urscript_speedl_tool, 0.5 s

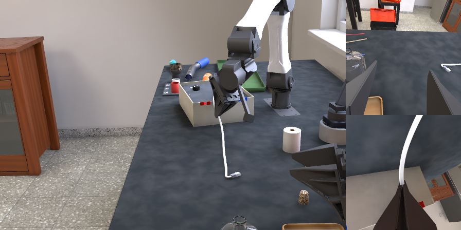R 115 428 1165, -51 72 47, -79 -17 -59, 1. L 212 351 673, -93 24 28, 31 6 95, 75. Camera 478, -2 34 94, 100 5 0

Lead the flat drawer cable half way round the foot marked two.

speedl(in_tool([-0.057, 0.018, -0.053, -0.01, 0.01, 0.04]), a=5) # right
rq_move(255) # right
speedl(in_tool([0.000, 0.000, 0.000, 0.00, 0.00, 0.00]), a=5) # left
rq_move(0) # left
